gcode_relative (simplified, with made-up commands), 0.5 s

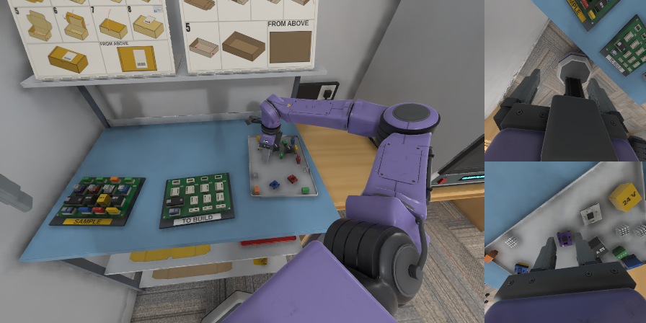R 487 -433 35, 0 0 -100, 57 -82 0, 38. L 441 210 309, 0 0 -100, 0 -100 0, 94. Base. Head -35 48. Camera 115 -46 571, 55 -39 -74, -58 -82 0

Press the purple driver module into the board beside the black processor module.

T1 G91 G1 X0.6 Y-0.3 Z-4.2 A0.4 B-0.1 C0.0 S37.7
